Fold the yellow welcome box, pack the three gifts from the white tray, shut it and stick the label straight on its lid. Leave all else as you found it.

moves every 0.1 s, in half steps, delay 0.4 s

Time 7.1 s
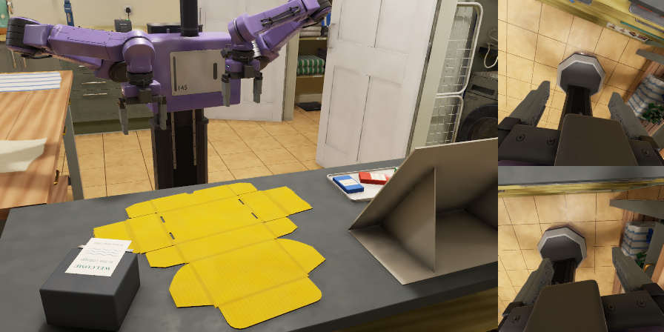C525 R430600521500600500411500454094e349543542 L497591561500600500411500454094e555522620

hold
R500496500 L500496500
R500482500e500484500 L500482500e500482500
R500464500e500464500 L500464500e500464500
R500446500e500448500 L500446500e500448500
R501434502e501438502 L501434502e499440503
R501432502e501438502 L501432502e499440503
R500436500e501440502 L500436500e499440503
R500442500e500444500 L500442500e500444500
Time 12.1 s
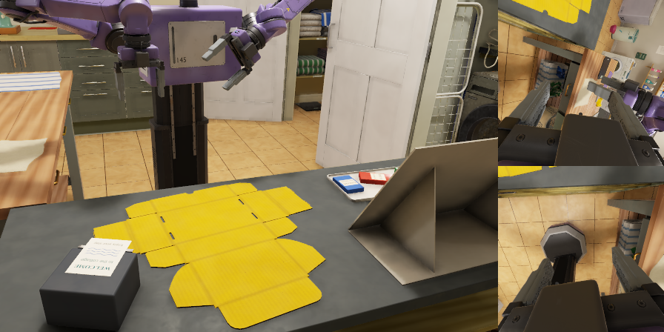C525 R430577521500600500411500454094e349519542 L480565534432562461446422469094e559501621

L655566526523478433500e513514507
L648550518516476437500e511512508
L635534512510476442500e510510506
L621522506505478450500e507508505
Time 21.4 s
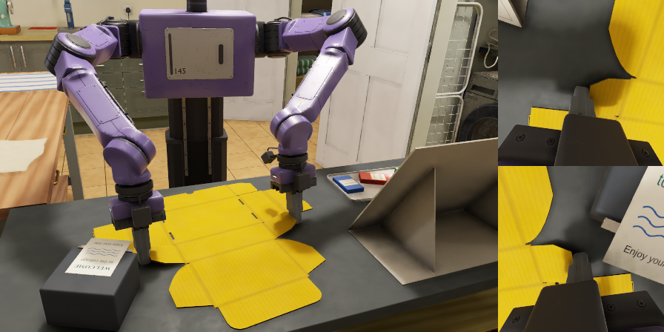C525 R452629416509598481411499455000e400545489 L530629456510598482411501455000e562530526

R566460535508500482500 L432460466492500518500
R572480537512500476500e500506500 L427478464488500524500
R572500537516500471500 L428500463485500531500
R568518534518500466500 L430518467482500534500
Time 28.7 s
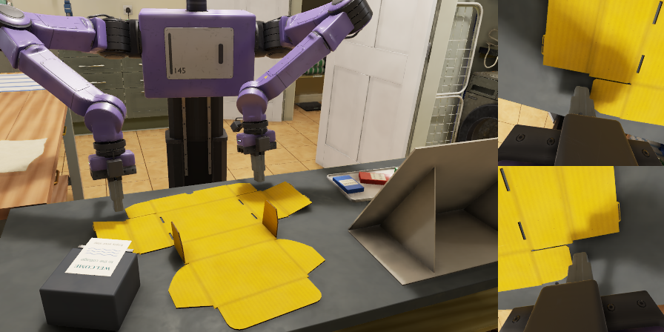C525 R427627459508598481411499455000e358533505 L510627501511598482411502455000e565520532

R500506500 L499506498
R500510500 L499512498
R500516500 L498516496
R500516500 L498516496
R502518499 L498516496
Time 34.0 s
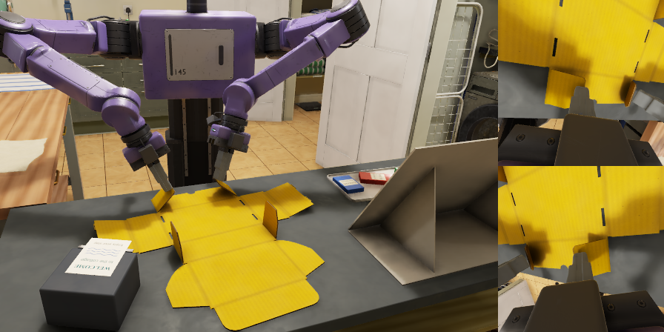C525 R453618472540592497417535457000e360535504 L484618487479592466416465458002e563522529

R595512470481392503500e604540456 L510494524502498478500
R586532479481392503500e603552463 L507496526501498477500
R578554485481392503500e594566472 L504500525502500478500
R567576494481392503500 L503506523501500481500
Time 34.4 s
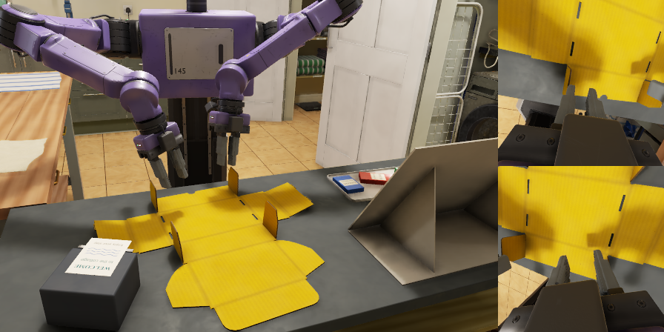C525 R462612466530595499439518423040e372532497 L489611491496596471412483456020e557513530

R555584500481396503500 L501510520500500487500
R538572503485422501500 L500508513
R524550503489452501500
R512532501
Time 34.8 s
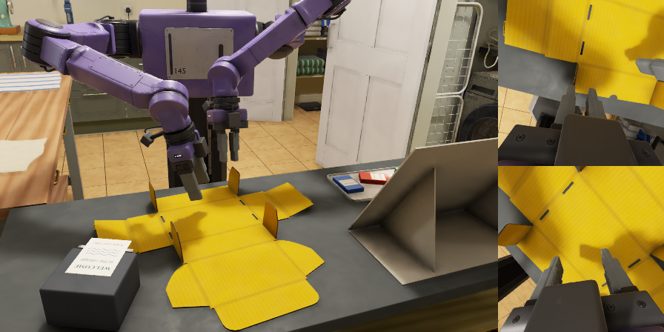C525 R476616462526596507495509400062e388540490 L490611495508596472411494455020e551508529

R504526500 L499500503
R500528500
R500530500
R500530500 L500500500502500499500
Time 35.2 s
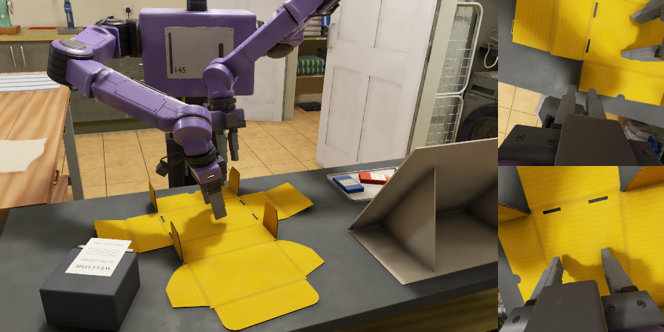C525 R484628462521597511542501409062e400549489 L490612498513595472410499455020e546506528

L501502497
hold
hold
hold
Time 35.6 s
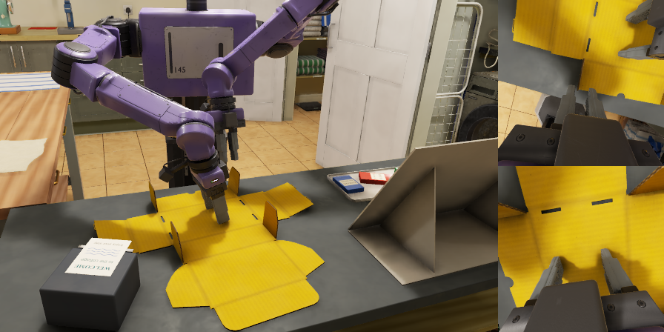C525 R485630462520597510545500411062e402551489 L490612499514595472410499455020e546506528

hold
hold
R500530500 L502502492
Re496522502 L503502489
hold
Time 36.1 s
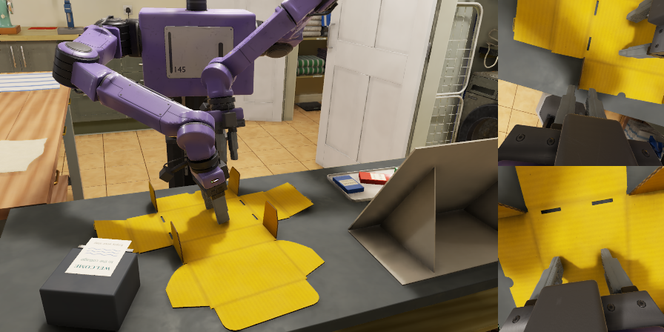C525 R485630462520598510545500411062e402551489 L490612499514595472410500455020e546507528

hold
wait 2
L511520487500502500500
L517538482500506500494e514528488
L517548477
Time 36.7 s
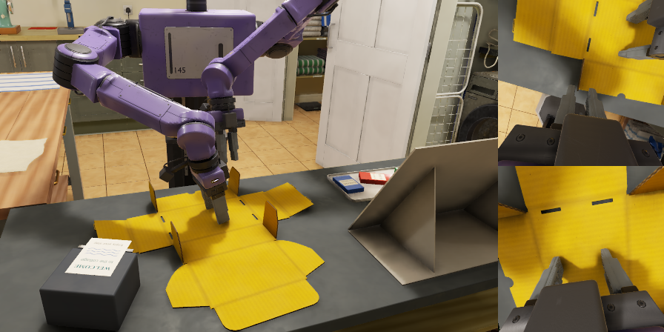C525 R485630462520598510545500411062e402552489 L490612498514595472411500455020e546507528

L508542477
L502528483500502500495
hold
L501506493501500502497
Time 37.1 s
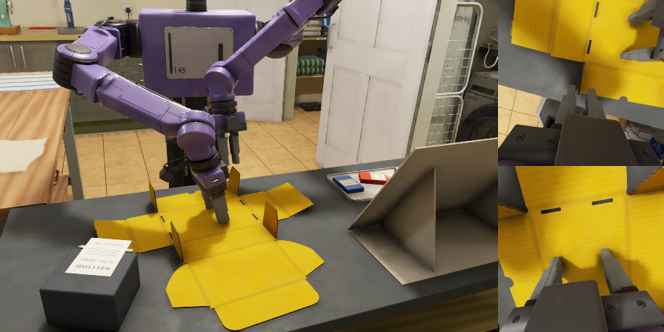C525 R485630462520598510545500411062e402552489 L492615497514595472410500457014e547508527

hold
L503504496501500502497
hold
hold
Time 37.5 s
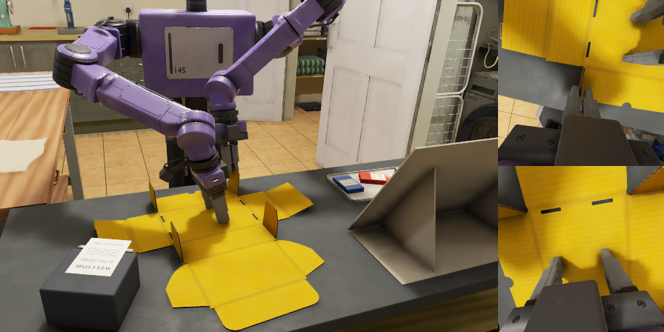C525 R485630462520598510545500411062e402552489 L492619495513595471409500458003e547512525

L502502495503500501504
L502498490512500505500
L503494485524500510500
L507488476542500519500e554534508
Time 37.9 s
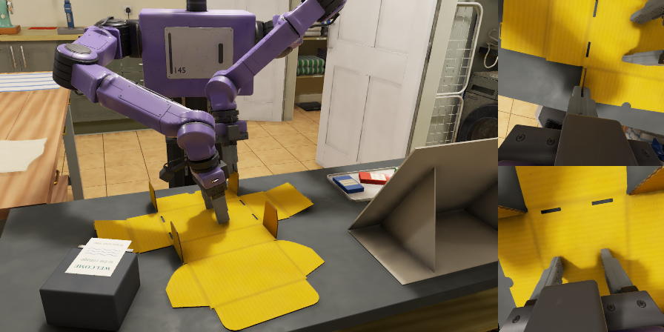C525 R485630462520598510545500411062e402552489 L492619495513595471409499458002e547512525

L512486467554498525500e562554506
L517484459567498532500e558574498
L521486450571498535500e535580488
L524490444556500529500e514570484
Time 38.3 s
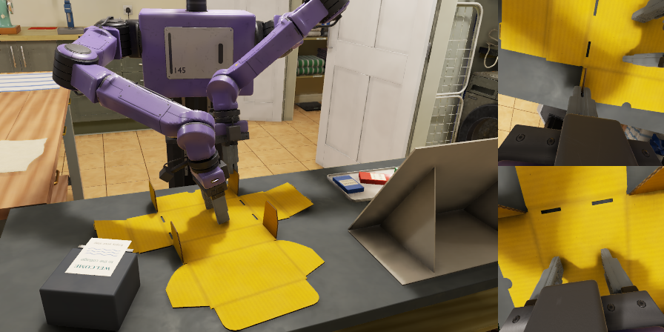C525 R485630462520598510545500411062e402552489 L492618494509598482409501458002e551514526

L525498437535500520500
L528506433514498509500
L529514428503498501504
L529524430
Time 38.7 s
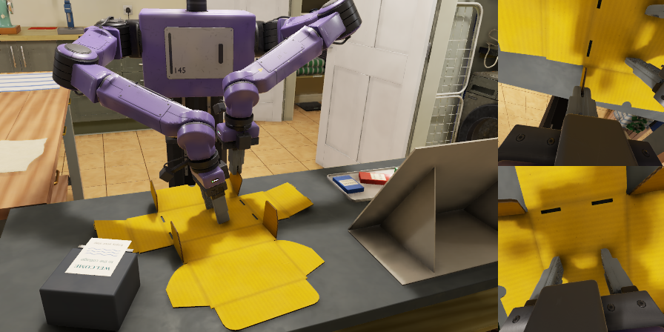C525 R485630462520598510545500411062e401552489 L495615489493598518409501458003e558524526

L526532434
L524538444
L520540453
L514538463e492528493
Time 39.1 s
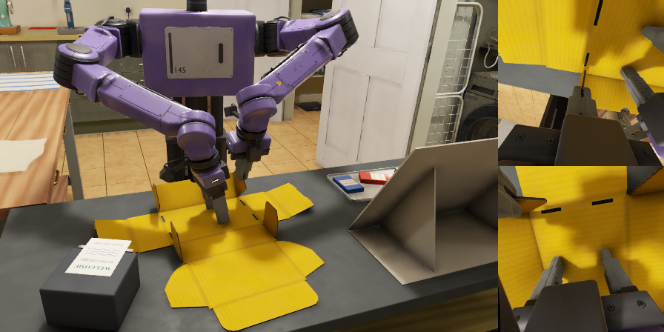C525 R485630461520598509544500410062e402552489 L499615481486594530409500459003e557531523

L510534472
L506526481
L504520486496498497517
L502516490496498497500
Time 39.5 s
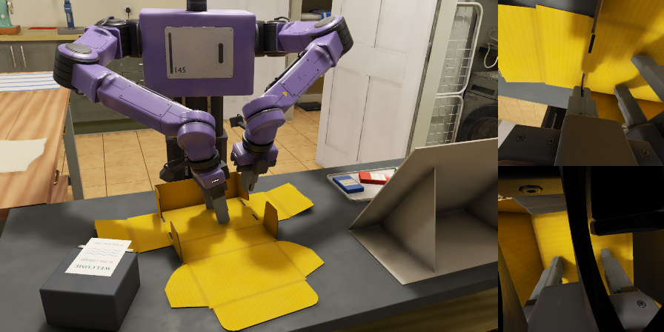C525 R485630461520598510544500410062e402552489 L502619473486594530409500459003e553535520

hold
hold
L503498494
L506476486496500497500
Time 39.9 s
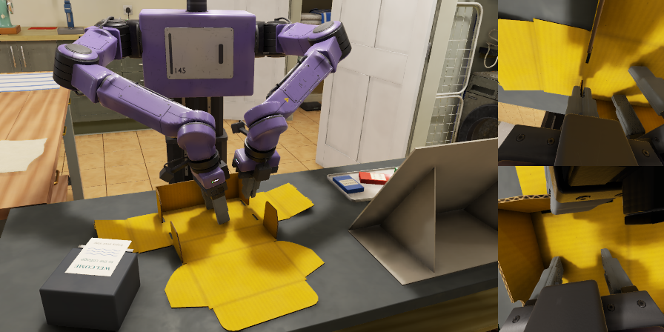C525 R485630461520598510544500410062e402552489 L503623471487595529409500458020e552539519

L511454474494500497500
L521438455491500496500
L531438436488500495500
L542454417488500495500e480496492
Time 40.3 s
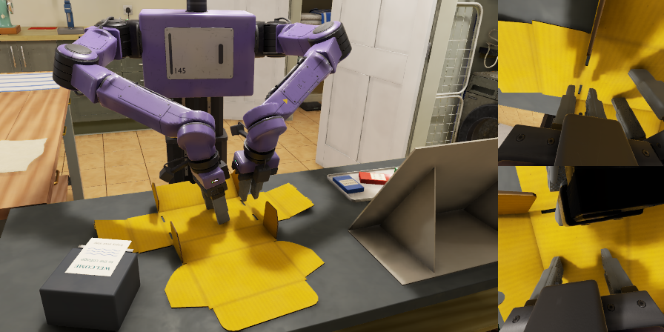C525 R485630461520598510544500410062e402552489 L503623471487595528409500458020e552538519

L549470406488500495500e471516484
L553488399490500494500
L553498399490500494500
L544510413490500494500
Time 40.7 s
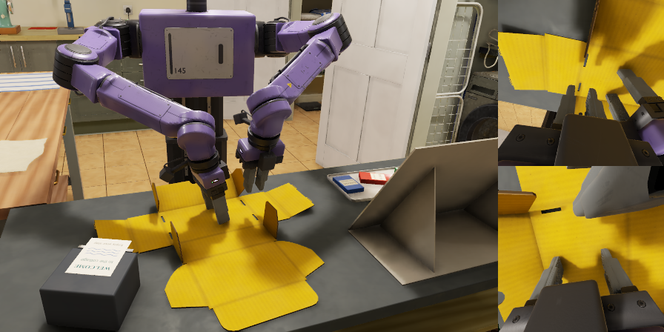C525 R485630461520598510544500410062e402552489 L506613464489597523409500458020e552534520

L533518430490500494500
L521520455
L512514476495500498500
hold
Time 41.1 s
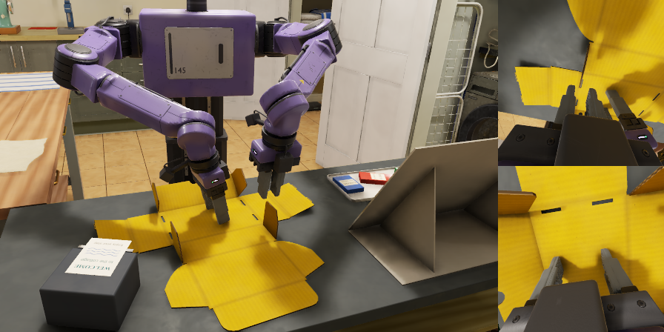C525 R485630461520598510544500410062e402552489 L514610448492598517409500458020e546537517

hold
hold
hold
hold
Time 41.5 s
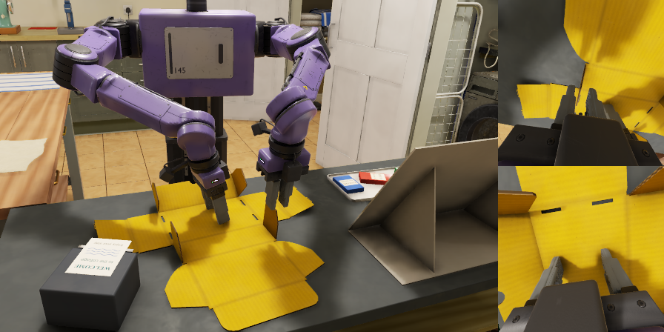C525 R485630461520598510544500410062e402552489 L518612442494599513409500458020e538542514

L502506495
L501508493
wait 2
L500504496
hold
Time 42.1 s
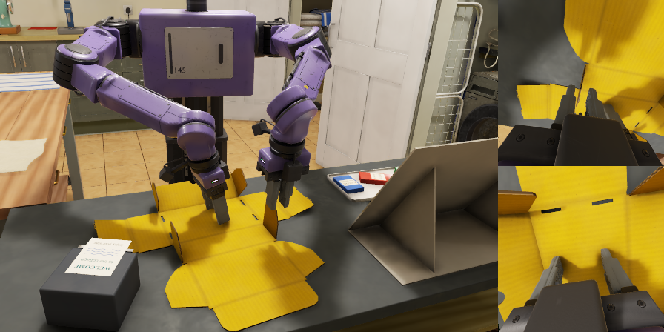C525 R485630461520598510544500410062e402552489 L518612442494599512409500458020e539541515

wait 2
L502522495
L500540496500502500494
L496550497
L494546497
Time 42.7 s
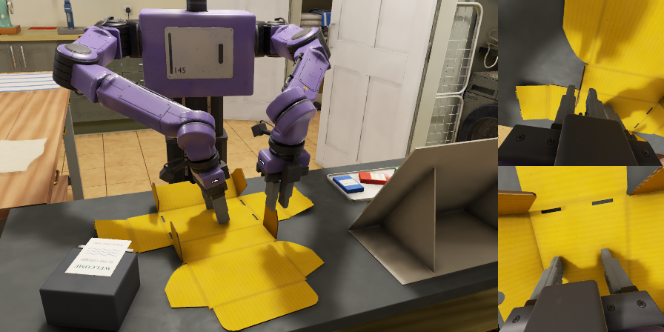C525 R485630461520598510544500410062e402552489 L518612442494599512409500458020e539542515

L494532497
hold
hold
L502504495502500499495
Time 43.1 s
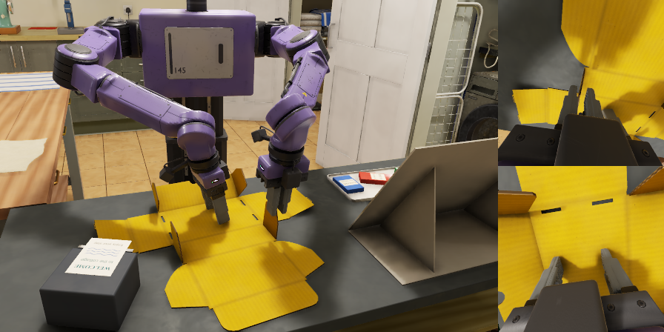C525 R485630461520598510544500410062e402552489 L517617442494599512409500458014e537545514

hold
L502504495500500500497
hold
L500504496500500500497
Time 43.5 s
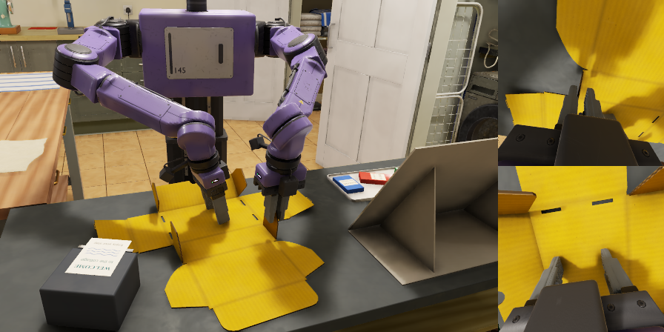C525 R485630461520598510544500410062e402552489 L517620442494599512409500459012e537546514

L497500499495500498500
L493494504487500493500
L489488513476500490504e568438521
L485484524471500488500
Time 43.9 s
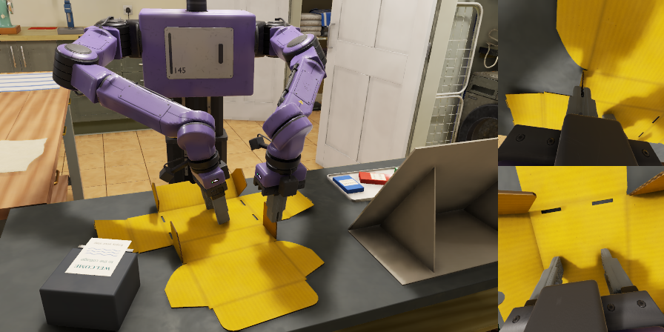C525 R485630461520598510544500410062e402552489 L517620442494599512409500459002e537546514

L481482537477502492500
L476482549486502496500
L471488556
L468496560504502503504
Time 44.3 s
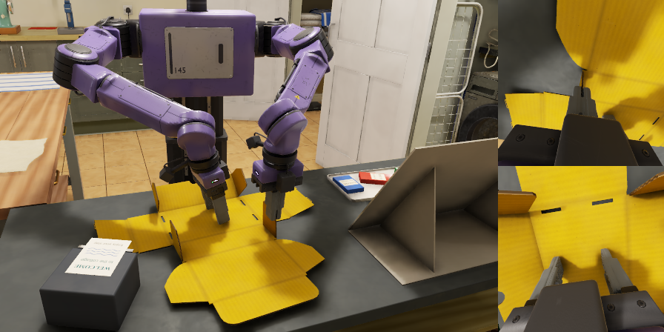C525 R485630461520598510544500410062e402552489 L516619442499600505409501458002e542540515

L467506561
L467516561508502502500e515488510
L468526558
L470534554
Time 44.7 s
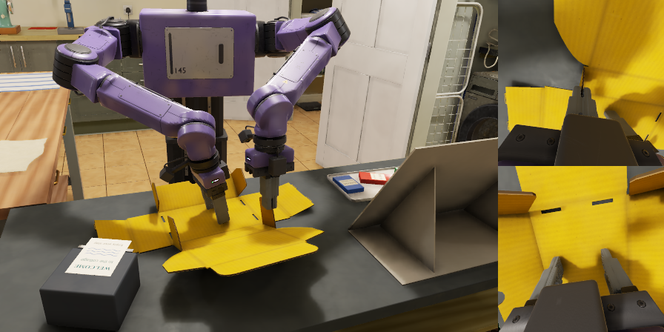C525 R485630462520598510545500411062e401552489 L513615449504599490409500458003e551528521

L474540545
L480544535
L486544521
L492544511
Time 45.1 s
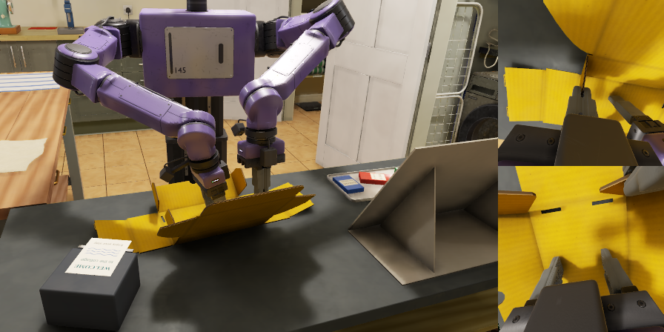C525 R485630462520598510545500411062e402552489 L509616459504599491409500458003e553525522

hold
hold
hold
hold
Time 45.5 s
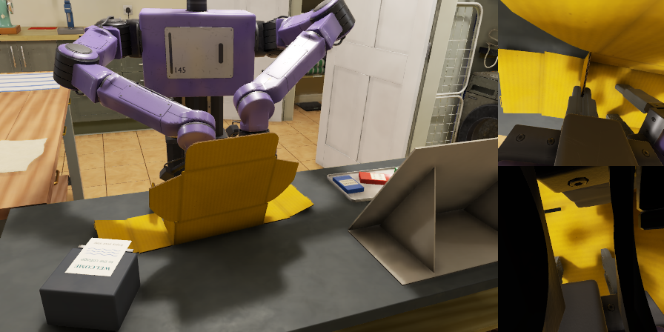C525 R485630462520598510545500411062e402552489 L506620465504600492409500458003e553525523

R496496502 L503522489504502503490
R496460505502500499494 L503524489
R493410508500500500500e471446497
R487370505498502501500e464426501
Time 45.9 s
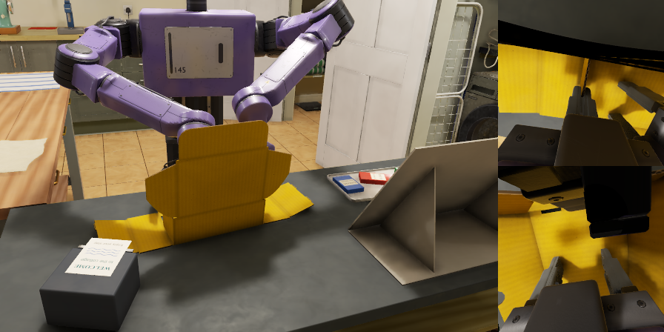C525 R485630462520598510545500411062e402552489 L505622466504600492409500458003e553525522

R454374502498502508500e451422506 L503522496505500502500
R416398495494502514500e430430513
R374436485494502519500e413444519 L503522496
R353468479492504520500e400464526
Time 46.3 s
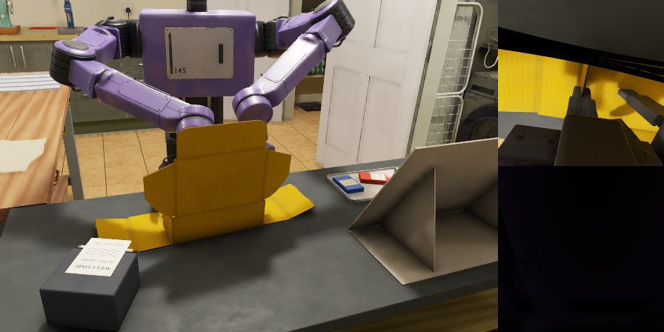C525 R484625463520598510545500411056e400548489 L505622465504600491409500459002e553525522

R354500478493504522500
R375524478493504522500
R417538481494502519500
R456542485494502514500
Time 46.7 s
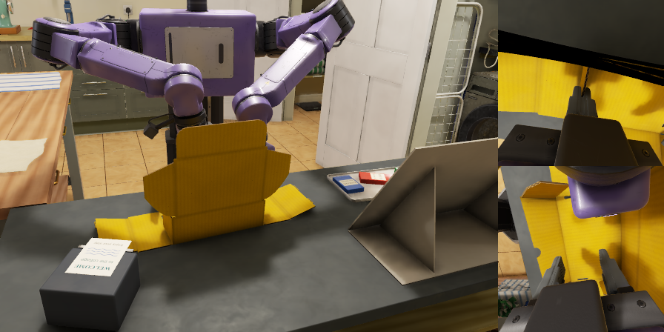C525 R470606463513599506544499410056e385535492 L505622465504600491409500458002e553525522

R483538489
R497530490
R507520476
R517512459e526516489
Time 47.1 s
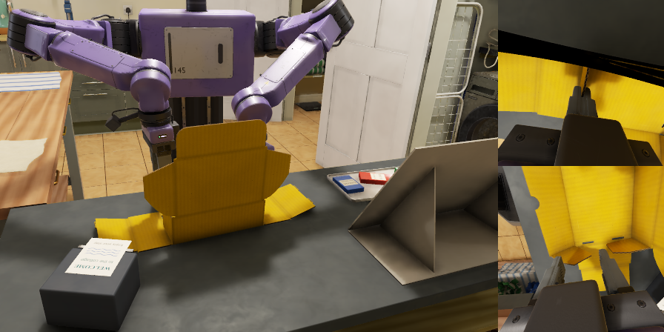C525 R451608460503600501543500409056e377534494 L505622465504600491409500458002e553525522

R523510445
R526516438
R526522438
R526526443
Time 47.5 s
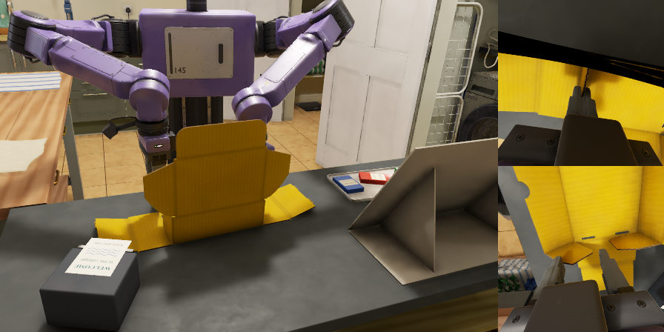C525 R450612459500600500542500409056e378535494 L505622465504600491409500458002e553525522

R519526458 L503516496
R511524474 L503512496506502503518e506516499
R505520488 Le506516499
R502522495 L500500496
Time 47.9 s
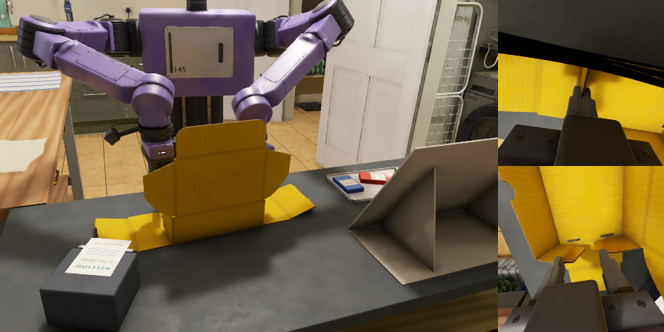C525 R454613451500600500542500409056e384537491 L505622465504600491409500458002e552525522

R501524497 L499474498503500501500
R499526498 L500452500
L510440506e520468521
R499526498 L527442517
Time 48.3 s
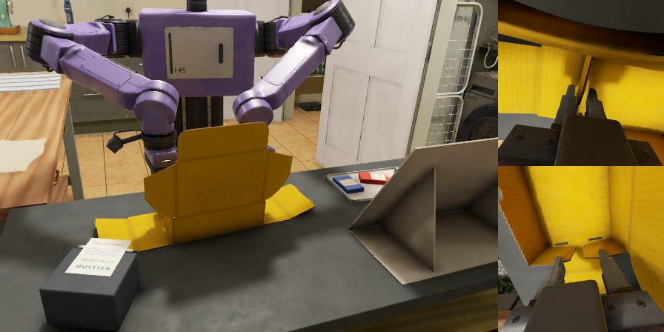C525 R456614446500600500542500409055e388539490 L506624465503600493409500459020e553526522

L564454534500500504500
L594466549499500512480
L618484560500500516500e622498601
L627500564499500519500e626522614
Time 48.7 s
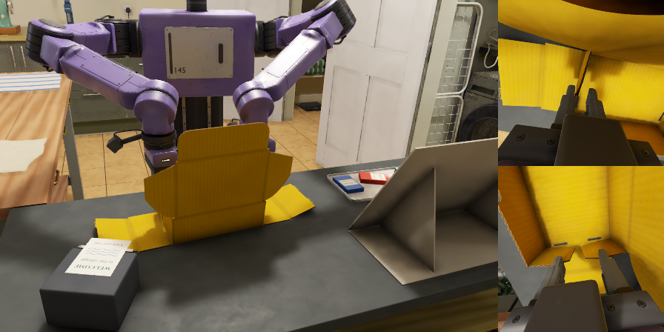C525 R456614446501600498542498409054e388539491 L506617466503600493409500459020e554523524

L626524562500500521500e617544617
L619548557498500522500e599554613
L595574542498500522500e575566589
L567588528499498519500
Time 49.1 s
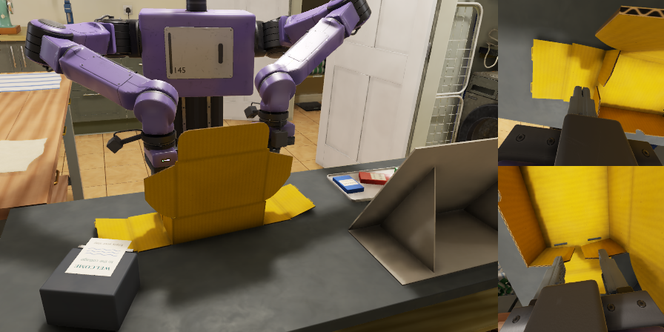C525 R456614446501600498542498409054e388539490 L518610473498600492409495459000e568519535

L537584514500498516500
L517566502499500512500
L505540497499500507500
hold
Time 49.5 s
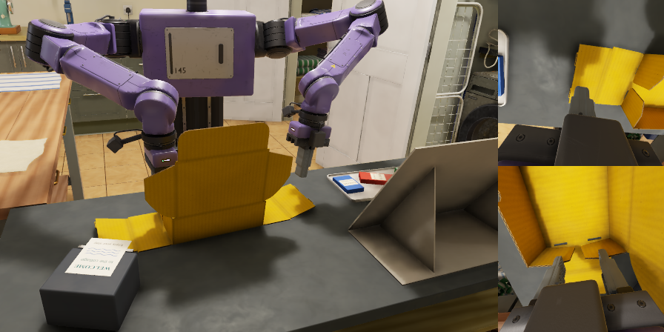C525 R456614446501600498542498409054e388539491 L537615484486599490410483459000e585527553

L500508496
hold
hold
hold
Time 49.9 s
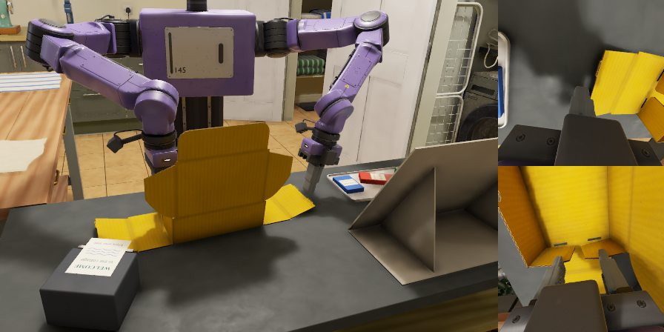C525 R456614446501600498542498409054e388539491 L542627486478597490412476459000e589534556

hold
L499502494
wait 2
R499528498503500501491 L501518486500504500500
R499532498500498500481 L499532478500506500500
R500530496497500499500 L497534477
R500526496496500497500 L492524481501504502500
